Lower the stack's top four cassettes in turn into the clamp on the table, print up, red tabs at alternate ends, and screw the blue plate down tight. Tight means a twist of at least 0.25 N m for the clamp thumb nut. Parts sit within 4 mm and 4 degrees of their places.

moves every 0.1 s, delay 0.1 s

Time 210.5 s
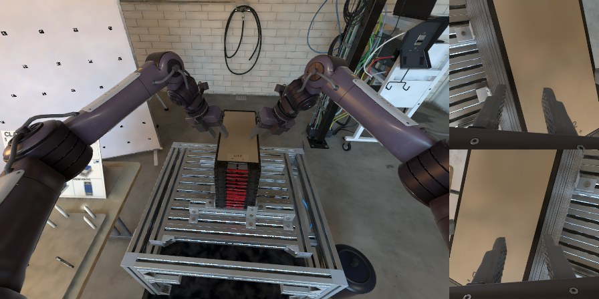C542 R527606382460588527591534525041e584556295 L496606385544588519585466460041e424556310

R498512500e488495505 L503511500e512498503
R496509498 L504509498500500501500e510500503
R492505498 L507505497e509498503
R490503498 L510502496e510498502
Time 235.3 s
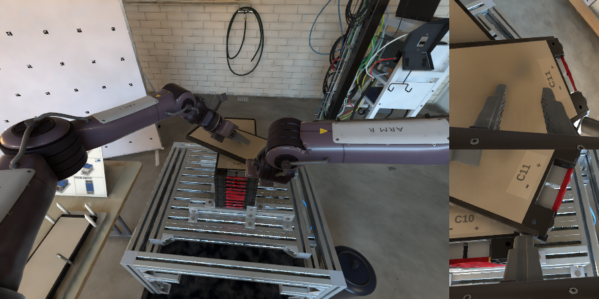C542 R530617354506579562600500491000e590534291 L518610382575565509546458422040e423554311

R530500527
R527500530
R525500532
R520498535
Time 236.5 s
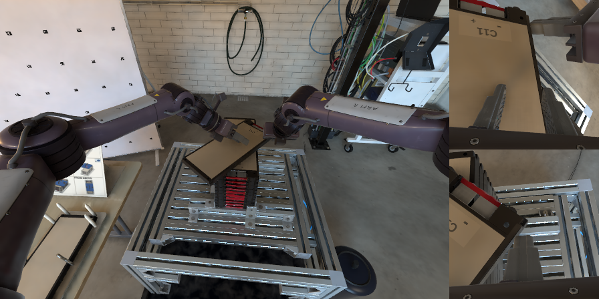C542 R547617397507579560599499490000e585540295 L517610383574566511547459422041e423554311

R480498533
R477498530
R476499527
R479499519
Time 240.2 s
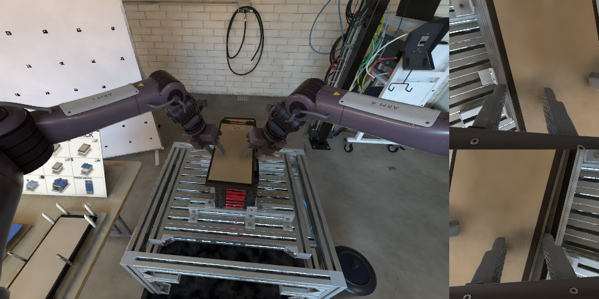C542 R521616370464589527593531520043e590541292 L493616374541590517585469457042e414547307

R480502500500499501500 L520501494
R477502500 L523501493
R475502500500497504506 L524501493
R475502500 L525501493
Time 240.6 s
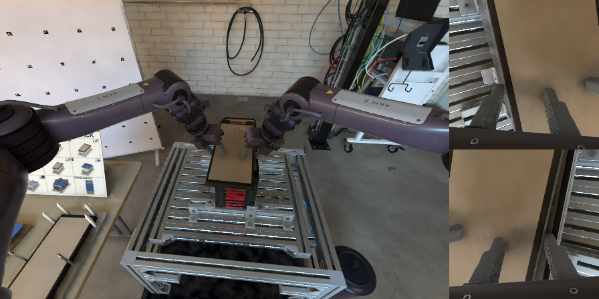C542 R520616371468591527595529516046e588540294 L494616374538591518587472459045e416546308

hold
R475502499502494506500 L524501493500506494505
L524501493500506494500
hold
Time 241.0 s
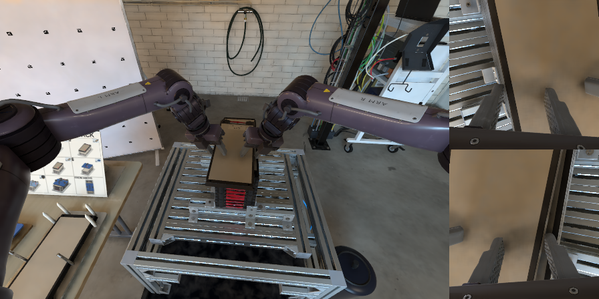C542 R520616371470591527595527514046e587540294 L494616375537591518588473460046e416546309

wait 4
R475499499 L524499493
R476497499 L524496492
R476492499 L523492492
R477486497502493506500 L523486491
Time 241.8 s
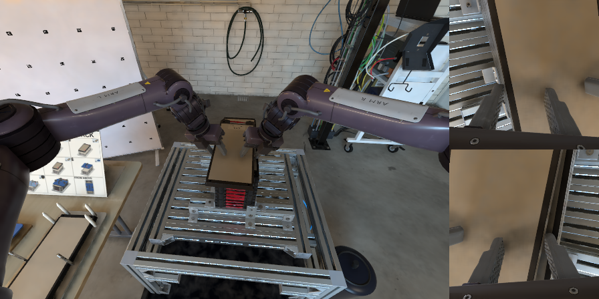C542 R520615370470592527595527514046e587540293 L494615374536591518588473461046e416546308

R477479493503492506500 L522478486501505494500e502493500
R478473486504492506500 L522472479502504493500e495491497
R480472476504492506500 L525471470503504493500e492495496
R483474468504492506500 L527474463
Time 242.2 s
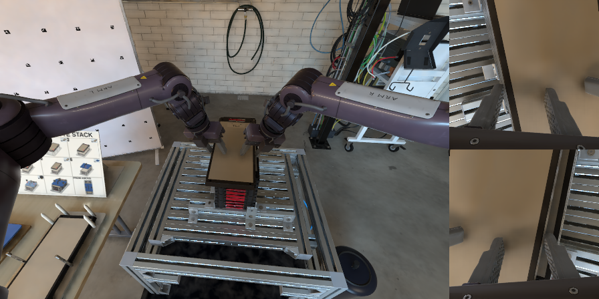C542 R520611366469592526595527516046e589537290 L494611370536592519589473462046e414542305

R485479465 L530479460
R486484466 L531484461501506493500
R484488475 L529488471
R481490486 L526490482
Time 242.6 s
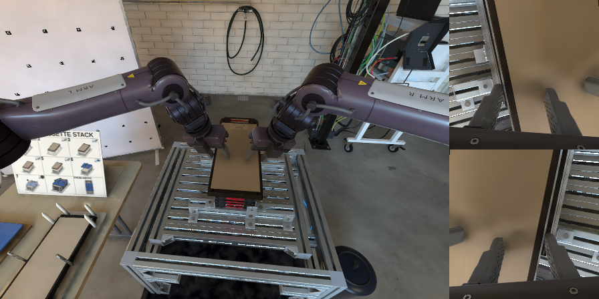C542 R523605354469591527595527518047e599535285 L496605356535591520589474463047e409541304

L523492490
hold
R477492498
hold
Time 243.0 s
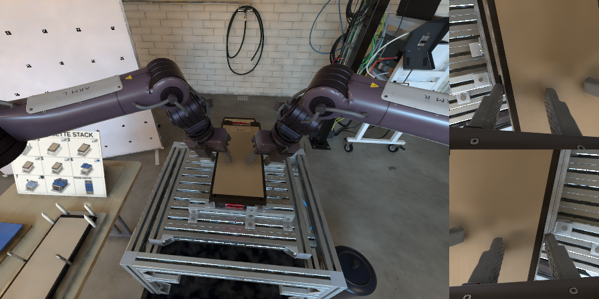C542 R523604350469592526595527518047e600535283 L497604353535592520589474464047e408541303

hold
R478492498
hold
hold
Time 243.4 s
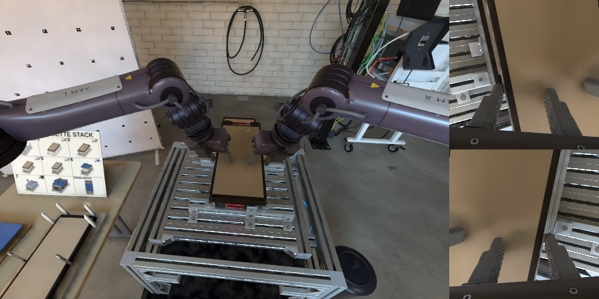C542 R523604350470592526595526518047e601535283 L497604353535592520589474464047e408541303

L522492494
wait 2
B500501500
B499504500
B497510500
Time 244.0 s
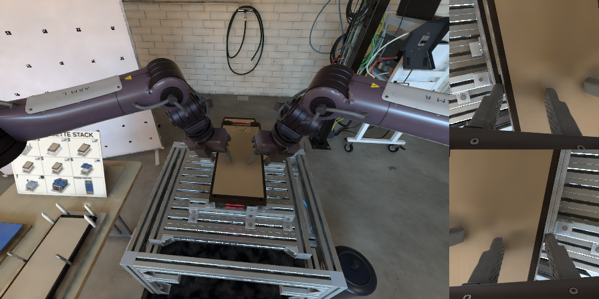C542 R523604350469592526595527518047e600535283 L497604353535592520589474464047e408541303

B496517500
B494523501
B493529501
B491535501
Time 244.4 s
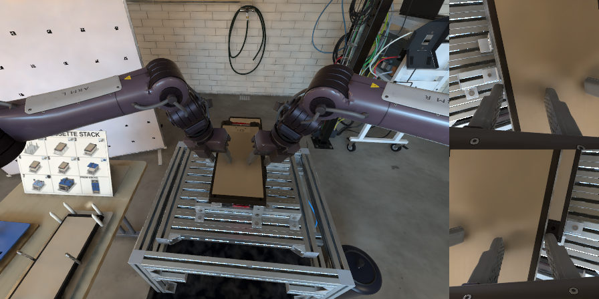C542 R523604350469591526595527518047e601535283 L497604353535592520589474464047e409541303

B490541501
B489545502
B488549502
B486554501
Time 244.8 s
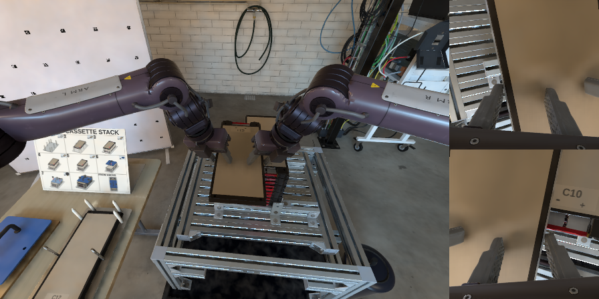C542 R523604350469591526595527518047e603535283 L497604353535592520589474464047e410541303

B486557501
B485560502
B484563502
B484565502
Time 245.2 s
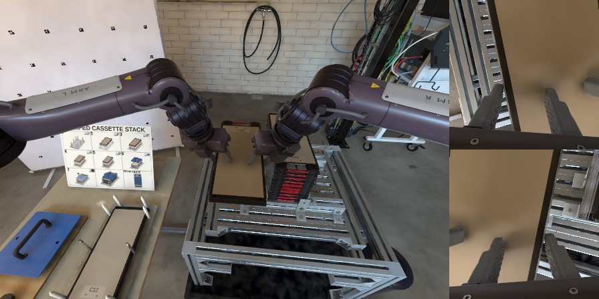C542 R523604350469591526595527518047e604535283 L497604353535592520589474464047e411541303

B484566502
B483567502
B483568502
B483567502
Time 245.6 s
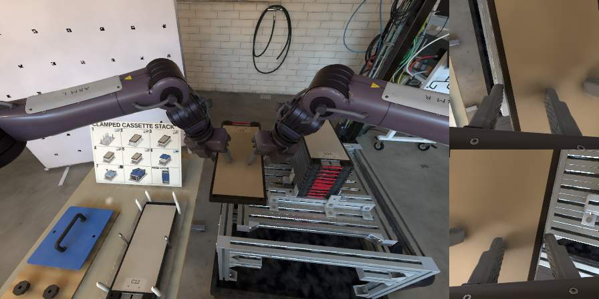C542 R523604350469592526595527518047e604535283 L497604353535592520589474464047e412541303

B484565502
B484564501
B485562501
B485559502
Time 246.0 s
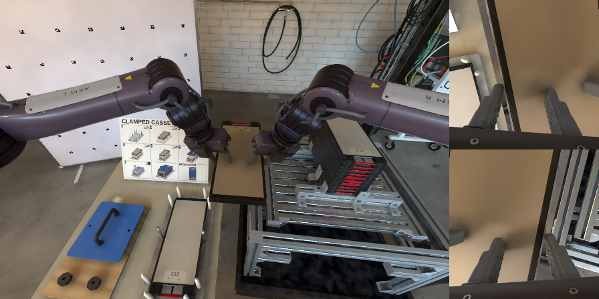C542 R523604350469592526595527518047e604535283 L497604353535592520589474464047e412541303

B486556502
B487552501
B488547501
B489542501
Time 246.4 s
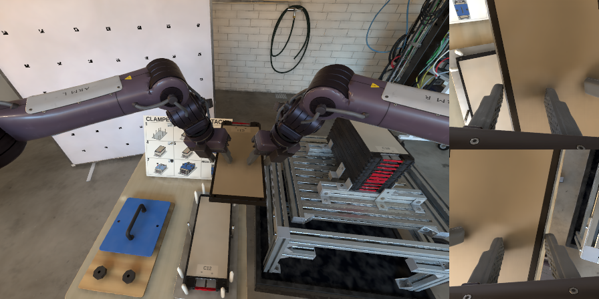C542 R524604350470592526595526518047e604535283 L497604353535591520589474464047e411541304

B491538501
B493532501
B494526501
B495520501
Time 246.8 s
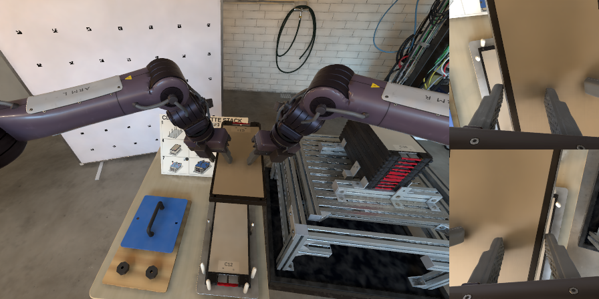C542 R524604350470592526595526518047e603535283 L497604353535591520589474464047e410541303

B496514500
B498508500
hold
hold
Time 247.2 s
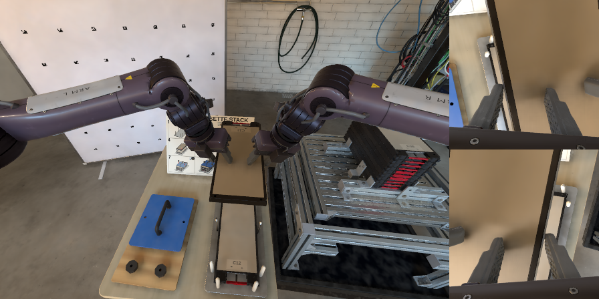C542 R524604350470592526595526518047e601535283 L497604353535591520589474464047e409541303

hold
hold
hold
hold
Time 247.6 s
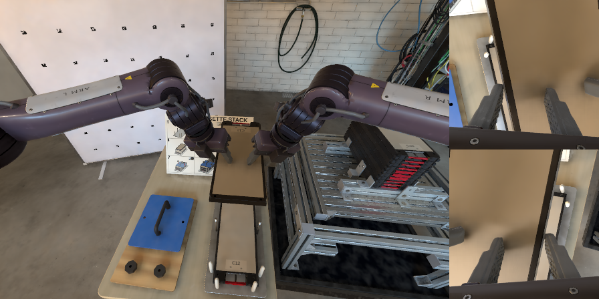C542 R523604350469592526595527518047e601535282 L497604353535592520589474464047e408541303

hold
hold
hold
hold
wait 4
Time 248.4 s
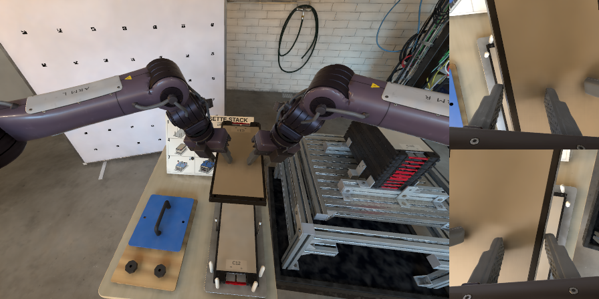C542 R523604350469592526595527518047e601535283 L497604353535592520589474464047e408541303

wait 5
R478498494 L522497490
R478505489 L522504485
R478514483 L522513478501506493500
R478520478502493507500 L522520473
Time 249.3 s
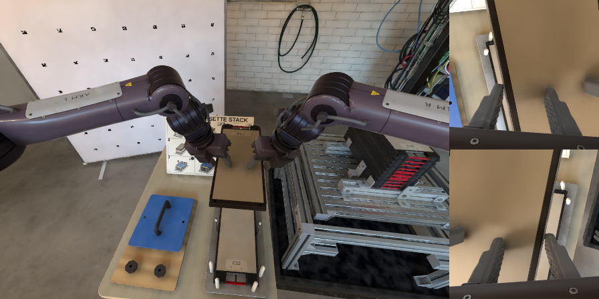C542 R523608347469591526595527518047e602536282 L497608350535592520589474464047e407542303

R479527472 L522527468500506492500
R478531470502493507500 L522531466
R478533469 L522533465500506493500
R478533469501493507500 L522533465
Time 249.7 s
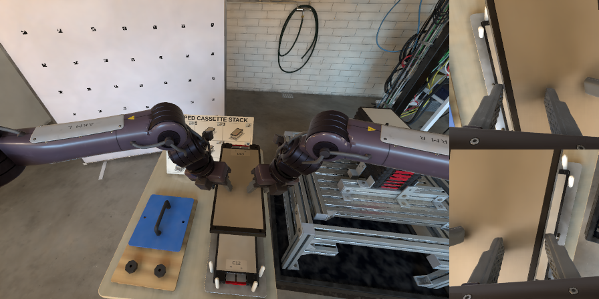C542 R523624336469592526595527519047e606544280 L497624339535592520590474464047e404550302

R478532472e503519499 L522532468500505492500
R478531476 L522531472
R478528482 L521528478500505492500
R478524488 L521524484e504517500
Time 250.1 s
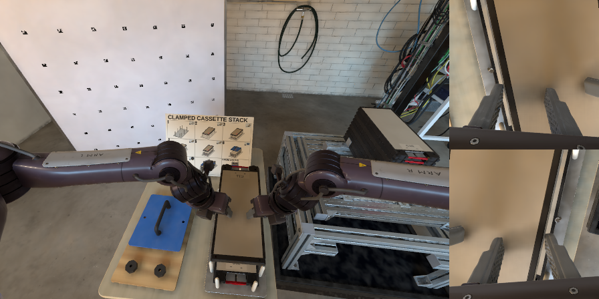C542 R523641326469592524594527519047e608551279 L497641328534592519590474464047e402559301

R478517494 L521517490e505512501
R478510497 L522509493
R478502499502495507500 L522501495
R478497499 L522496495
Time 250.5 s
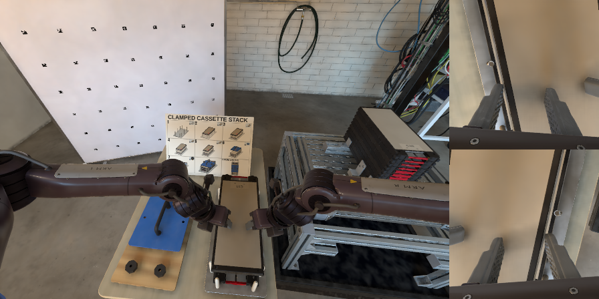C542 R523652323469592524594527519047e608558279 L497651326535592518590473465047e403564301

R478493499 L521493495
hold
hold
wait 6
R478493500 L522492496
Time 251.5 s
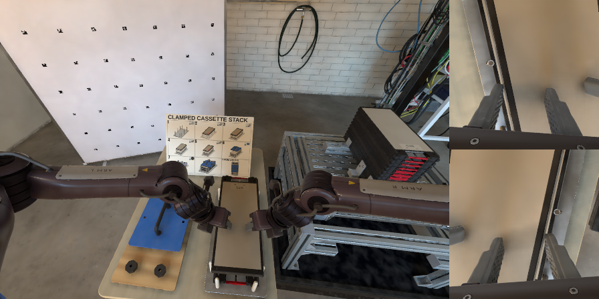C542 R523652323469592524594527519047e608558279 L497652326535592518590473465047e403564301

R478494501 L522494497
R478496501 L522495497
R478497501 L521497497
R478499501 L521498497
